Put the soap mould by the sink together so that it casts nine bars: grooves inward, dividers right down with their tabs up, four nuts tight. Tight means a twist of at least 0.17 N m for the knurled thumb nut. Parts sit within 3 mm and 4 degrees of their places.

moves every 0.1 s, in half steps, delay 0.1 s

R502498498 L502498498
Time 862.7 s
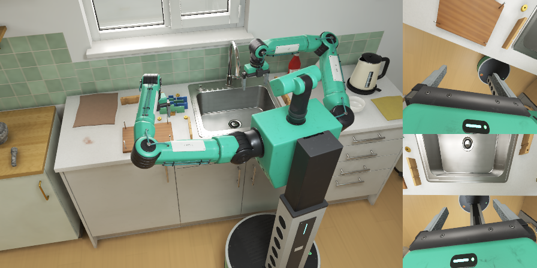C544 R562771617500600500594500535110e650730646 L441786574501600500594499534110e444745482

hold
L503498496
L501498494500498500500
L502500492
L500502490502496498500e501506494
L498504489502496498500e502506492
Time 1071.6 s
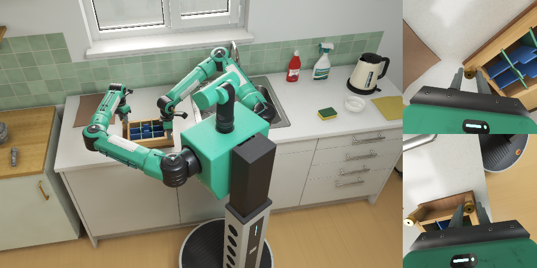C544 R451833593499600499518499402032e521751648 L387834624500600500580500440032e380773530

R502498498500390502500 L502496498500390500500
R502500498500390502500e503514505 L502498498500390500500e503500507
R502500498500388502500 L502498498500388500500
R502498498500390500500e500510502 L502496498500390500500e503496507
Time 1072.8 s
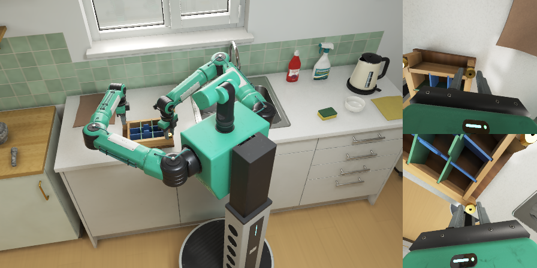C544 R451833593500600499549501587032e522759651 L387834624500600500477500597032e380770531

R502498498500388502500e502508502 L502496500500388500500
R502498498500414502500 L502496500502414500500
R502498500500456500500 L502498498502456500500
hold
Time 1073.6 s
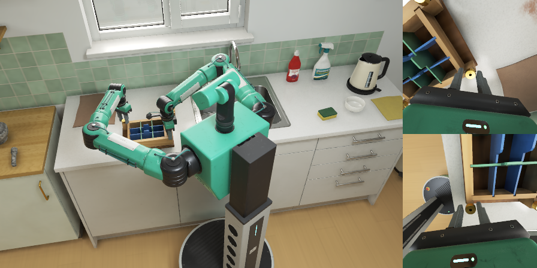C544 R451833593500600499472501596029e522761651 L387834624501600500414501551031e380769530

hold
R502500498500524500500 L504496499500524500500
R502500498500566500500 L504496499500568500500
R502500498500598500500 L504496499500600500500e504502509
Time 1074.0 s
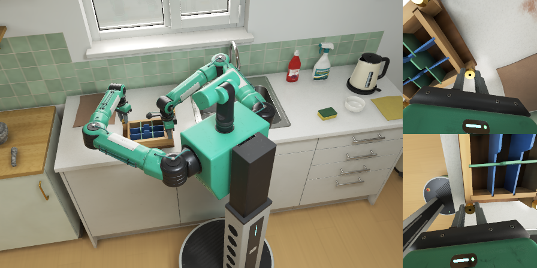C544 R451833593500600499478501598023e522761651 L387834624501600500418500557023e380769530

R502498498500610500500 L504496499500610502500
R502498498500614500500e498492498 L502496498500612502500
R503498496500612498500 L502496498500612500500
R503498496500610498500e495486495 L502496498500610500500
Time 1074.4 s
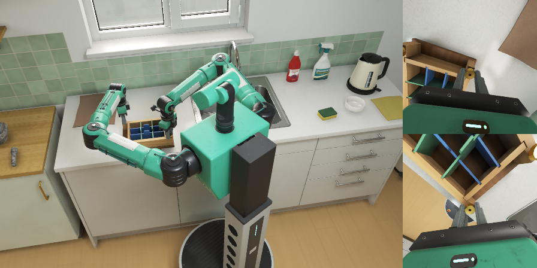C544 R451833593499600499552501586023e522760651 L387834624500600500480500598023e380770530

R503498496500610498500 L502496498500610500500
R502498498500610500500 L502496498500610500500e503504505
R502498498500612500500 L502496498500612500500
R500498498500612500500 L502496498500612500500e503500505
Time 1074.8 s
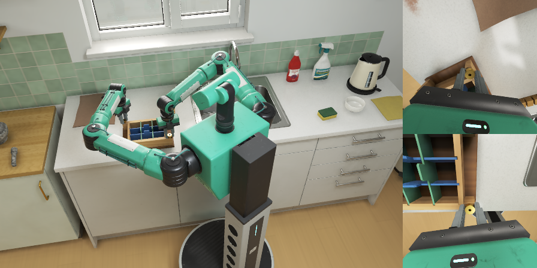C544 R451833593499600499598501522023e522757650 L387834624500600500557500582023e380771530

R500498498500610500500 L502496498500610500500
R500498498500612500500e497486495 L502496498500612500500
R500498498500612498500 L504496499500612500500
R500498498498612498500 L504496499500612500500e503504505
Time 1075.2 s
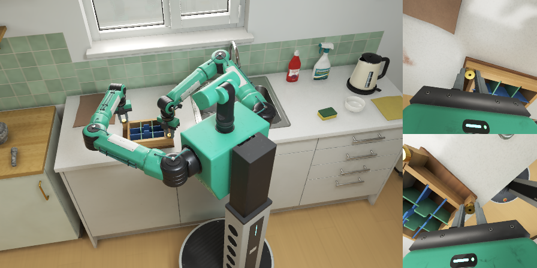C544 R452833593499600499583500444023e522754650 L387834624500600500599500515023e380772530

R498498500500612500500 L504496499500612500500
R498498500500612500500e497486495 L504496499500612500500e503502507
R498498500500612500500 L504496499500610500500
R498498502500612500500 L504496499500612500500
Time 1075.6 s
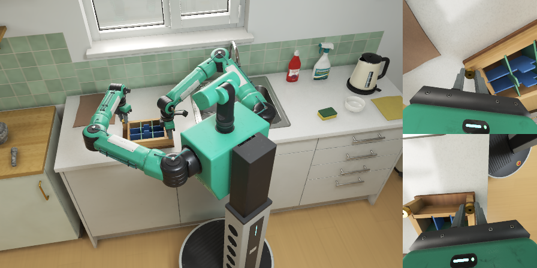C544 R452833593500600499516499401023e521751649 L387834624500600500579500438023e380772530

R498498502500612500500e497484493 L504496499500612500500e503502505
R498498502500612500500 L504496499500612500500
R500498502502612500500 L504496499500612500500
R499498504502612500500 L504496499500612500500e503504507
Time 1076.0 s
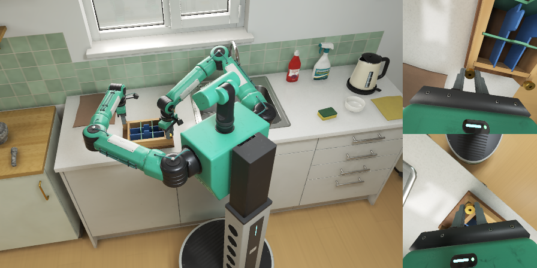C544 R452833593500600499439499420023e521747647 L387834624500600500509500400023e380773530

R499498504502610500500 L504496499500610500500
R499496504500612498500e494476489 L504496499500612500500e503498505
R499496504500612498500 L504496499500612500500
R501496504502586498500 L504496499500586500500
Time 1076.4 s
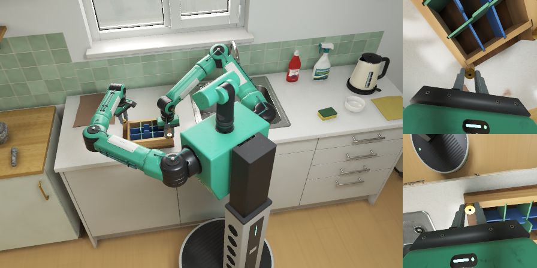C544 R451833593500600499401499489023e520743645 L387834624500600500434500425023e380773530

R502496502502546500500 L505496497500544500500
hold
L504496499500502500500
hold
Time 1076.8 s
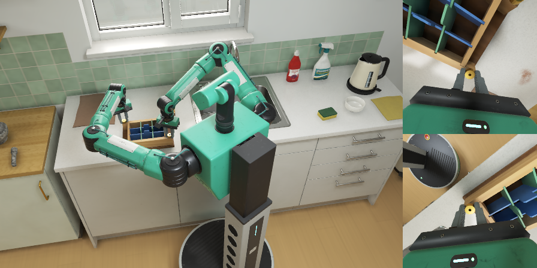C544 R451833593500600499404500529023e520740644 L387834624500600500410500456023e380773530

hold
R502496502502498500510 L504496499500498500510
R502496502502498500509 L504496499500498500509
hold
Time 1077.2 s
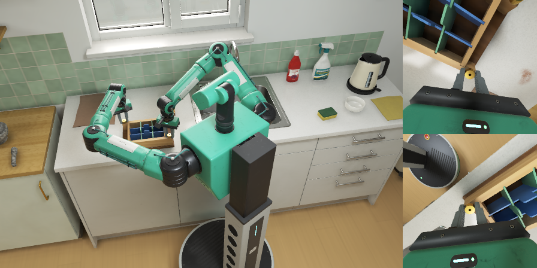C544 R451833593500600499404500529033e520740644 L387834624500600500410500456033e380773530

R502498500500500500500 L502498498500500500500
R502500500500476500500 L500498498500476500500
R502500498500432500500e499512504 L500498498500432500500e503498505
R502498498500400502500 L502498498500402500500
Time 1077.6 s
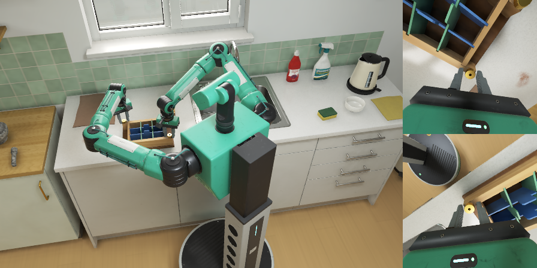C544 R451833593500600499401500516032e520740644 L387834624501600500417501445032e380773530

R502498498500390502500 L504498499500390500500
R502500498500390500500e500520508 L502498498500388500500e503498505
R502498498500390500500e500530510 L502498498500390500500
R502498498500388502500 L502496498500390500500
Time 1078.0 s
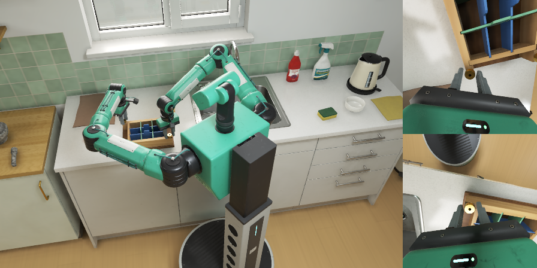C544 R451833593500600499420500441032e520744646 L387834624500600500481500402032e380773530

R504500499500390502500 L502498498500390500500
R502498500502390502500e503516507 L502498500500388500500e503500507
R502498498502388502500 L502498498500388500500
R502498498500388502500 L502496498500388500500
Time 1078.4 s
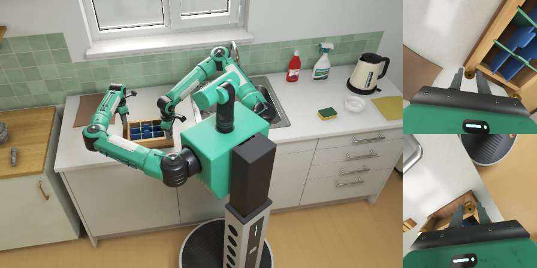C544 R451833593499600500488500401032e521749648 L387834624500600500558500419032e380772530

R502500498500388500500 L502498498500388500500e505498507
R500498500500390500500 L502498500500390500500
R500498498500388500500 L502496498500388500500
R502498498500388502500e501516504 L503498496500388500500e503500507
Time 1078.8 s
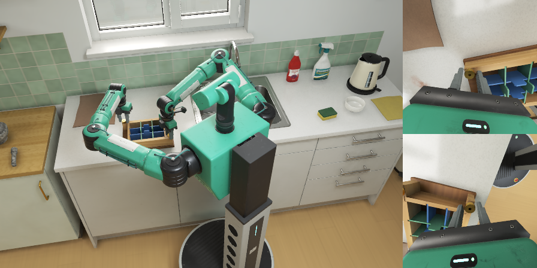C544 R451833593500600499571500430032e522754649 L387834624500600500600500497032e380772530

R502500498500388502500 L502498498500388500500
R502498498500388502500 L502496500500388500500e505496507
R502500498500388500500 L502498498500388498500
R502498498500390500500 L502498498500390500500
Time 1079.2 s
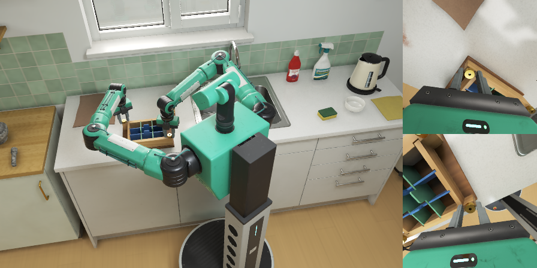C544 R451833593499600499600501494032e522756650 L387834624500600500578500563032e380771530

R502498498500390500500e502510502 L502498498500390500500e500498508
R502498500500388502500 L502498498500388500500
R504498501500388502500 L502496498500388500500
R504500499500388502500 L502498498500388500500e503498505
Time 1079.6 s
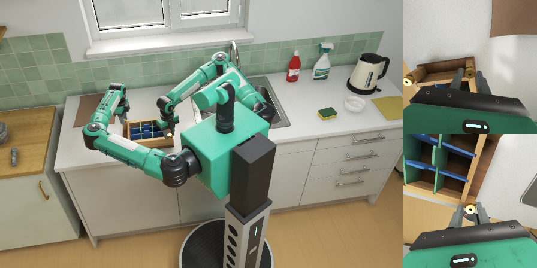C544 R451833593499600499573501568032e522759651 L387834624500600500507500600032e380770531

R502500498502390500500 L502498498500390500500
R500498498502390500500 L502498498500390500500
R500498498500388500500e500506500 L502498498500388500500e500498508
R502498500500414500500 L502498498500414500500
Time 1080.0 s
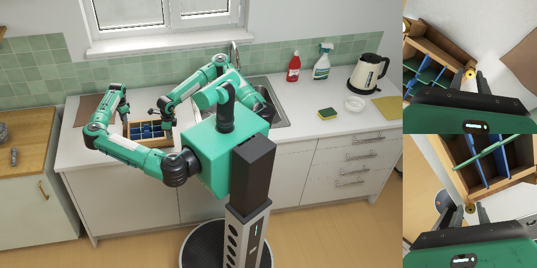C544 R451833593500600499491501600032e522761651 L387834624501600500426501567032e380770531

R504498501500456502500 L502496500500456500500
hold
hold
R500498498500502500480 L504498499502502500480
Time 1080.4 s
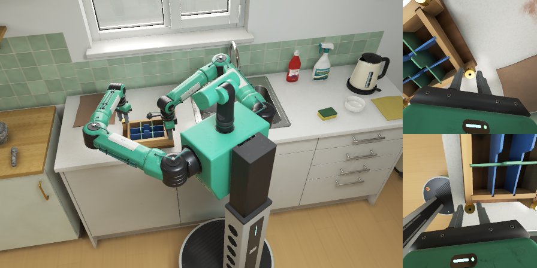C544 R451833593499600499471501596032e523762651 L387834624501600500414501551032e381769531

hold
L503498496500500500500
hold
R502498498500524500500 L502498498500524502500
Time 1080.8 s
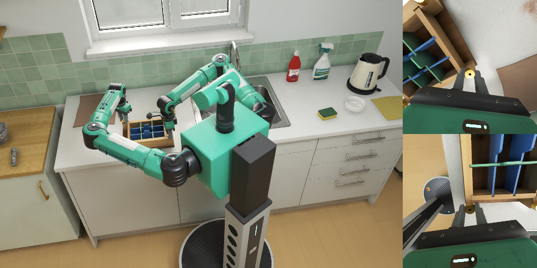C544 R451833593500600499472501596024e522762651 L387834624501600500414501551023e380769530

R502498498500568500500 L502498498500568502500
R502498498500598498500 L502498498500600500500e503504505
R502498498500608498500 L502498498500610500500
R502498498500610498500e498490498 L502498498500610500500
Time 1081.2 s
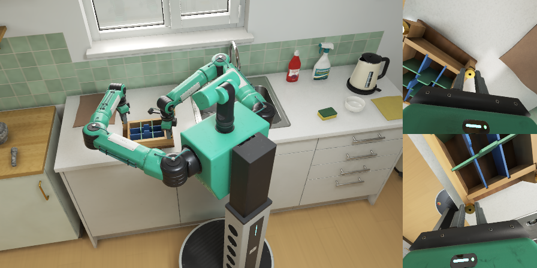C544 R451833593500600499533501594024e522761651 L387834624501600500461500592023e380770531

R502498498500610500500 L502498498500610500500e503504505
R502498498500612500500 L502498498500610500500
R501498496500612500500 L502498498500612500500
R501498496500610500500e496490497 L502498498500610500500e506506503
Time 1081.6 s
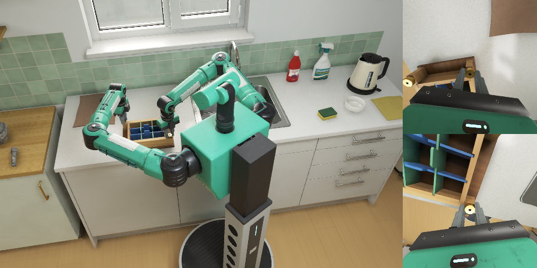C544 R451833593499600499587501550024e522759651 L387834624500600500530500595023e380770530

R500498498500610498500 L502498500500610500500
R500498498500612498500 L502498500500612500500
R500498498500612500500e497490495 L502498500500612500500e501504506
R500498498500610500500 L502498500502610500500
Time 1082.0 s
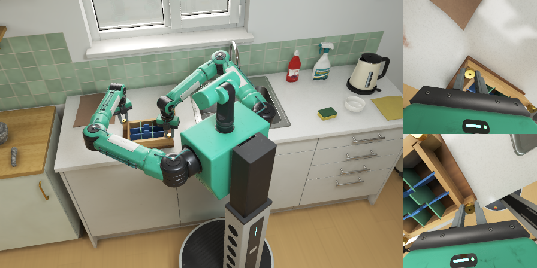C544 R451833593500600499596500472024e522756650 L387834624500600500590500544023e380772530

R500498498500612500500 L502498500502612500500
R500498498500612500500e497486495 L502498500500612500500e503502505
R500498500500612500500 L504498499500612500500
R500498500500612500500 L504498499500612500500
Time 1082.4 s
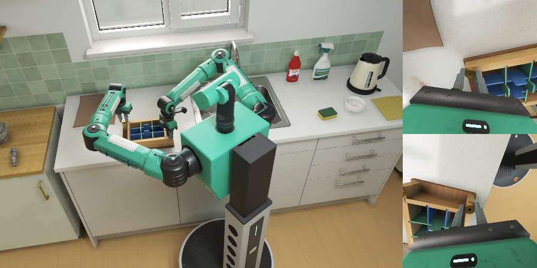C544 R452833593499600499546500411024e522753649 L387834624500600500594500465023e380772530

R500498500500612500500e495484493 L504498499500612500500e503504505
R500498500500612500500 L504498499500612500500
R500498502500612500500 L504498499500612500500
R500498502500612500500e495486493 L504498499500612500500e503504505
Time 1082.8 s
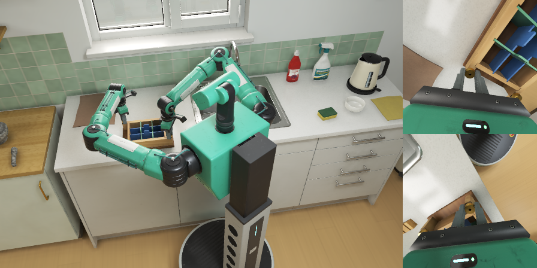C544 R452833593499600500466499406024e521750648 L387834624500600500539500408023e380772530

R500498502500612500500 L504498499500612500500
R500498502500612500500e496480491 L504498499500612500500
R500496502500612500500 L505496497500612500500
R500496502500612500500 L505496497500612500500e503498507
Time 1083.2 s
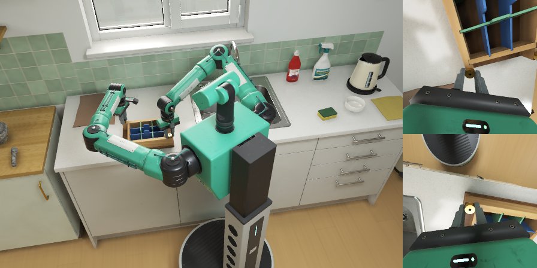C544 R451833593499600499408499460024e520746646 L387834624500600500460500409023e380773530

R501496504500610498500 L505496497500610500500
R501496504500586498500 L505496497500586500500
R502496502502544500500 L505496497500544500500
hold
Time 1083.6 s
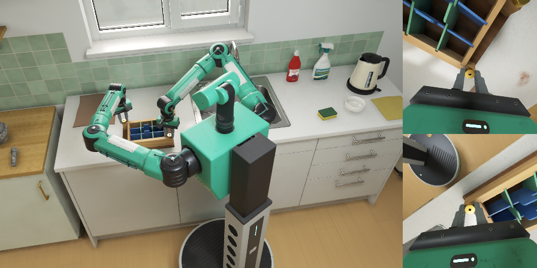C544 R451833593500600499404500528023e520741644 L387834624500600500410500456023e380773530

hold
R500496502500500500500
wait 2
R500496502502500500510 L505496497500500500510
R500496502502500500509 L505496497500500500509
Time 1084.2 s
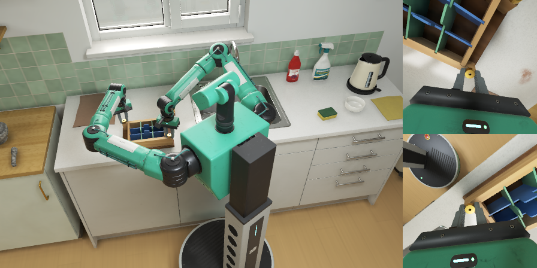C544 R451833593500600499404500529023e520741644 L387834624500600500410500457023e380773530

hold
hold
R502500498500474500500 L502500500500474500500
R504500499500432500500e501514506 L502498498500432500500e505500507
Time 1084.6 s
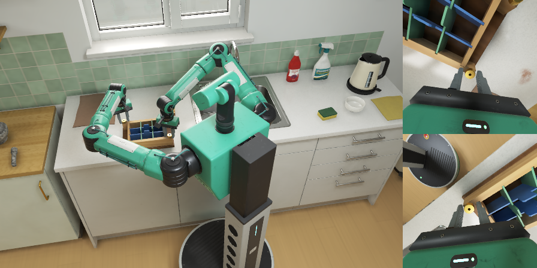C544 R451833593500600500404500529032e520741644 L387834624500600500410500457032e380773530

R504498499500400502500 L502498498500400500500
R502498498500390502500e504516509 L502498498500390500500e503498507
R502498498500388500500 L502498498500388498500
R502498498500390500500 L502496498500388500500
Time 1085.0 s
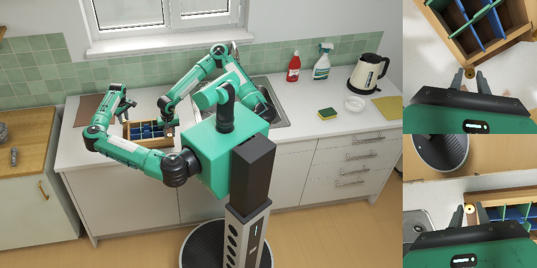C544 R451833593499600499405499468032e520744646 L387834624500600500452500412032e380773530

R502500498500388502500e504520509 L502498498500388500500e505498507
R502500498500388502500e504528511 L504498501500390500500
R502498498500388502500 L502496498500388500500
R502498498500388500500 L502498498500388500500
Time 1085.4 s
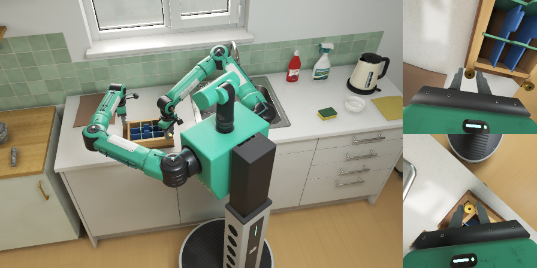C544 R451833593499600499458499409032e521748647 L387834624500600501531500405032e380772530

R502498500500390502500 L502498498500390500500e504500509
R502500498500390502500 L502498498500390500500
R502498498500390502500 L502496498500390500500
R502498498502388500500e498512502 L502498498500388498500e500500508
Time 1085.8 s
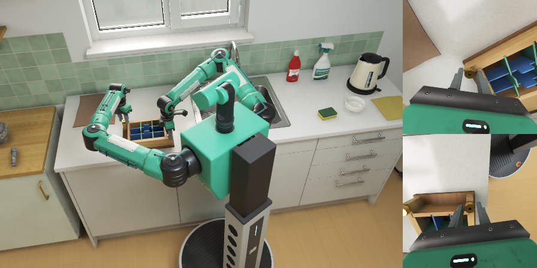C544 R451833593499600499538499407032e522753649 L387834624500600500590500457032e380772530

R502498498502388500500 L502498500500388498500
R502498498500390502500 L502498498500390500500
R502500498498388502500e503516505 L502498498500388500500e505498507
R502500500500388500500 L502496498500388500500
